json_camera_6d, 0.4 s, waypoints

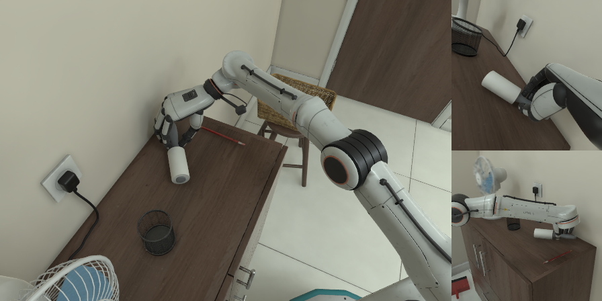R -156 -24 968, -30 71 64, -89 3 -45, 16, tips 23 47 176, 30 85 179, 6 84 178, -17 84 173, -39 82 155. Camera 797, 3 -60 -80
{"arm": {"position": [-0.156, -0.024, 0.968], "rotation": [0.340, 0.704, -0.623, -0.892, 0.032, -0.450], "gripper": 0.016, "thumb": [0.023, 0.047, 0.176], "index": [0.030, 0.085, 0.179], "middle": [0.006, 0.084, 0.178], "ring": [-0.017, 0.084, 0.173], "little": [-0.039, 0.082, 0.155]}}

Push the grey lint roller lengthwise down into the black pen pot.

{"arm": {"position": [-0.154, -0.030, 0.954], "rotation": [0.357, 0.705, -0.613, -0.886, 0.046, -0.462], "gripper": 0.001, "thumb": [0.023, 0.075, 0.166], "index": [0.029, 0.067, 0.172], "middle": [0.007, 0.075, 0.175], "ring": [-0.017, 0.080, 0.172], "little": [-0.039, 0.081, 0.155]}}
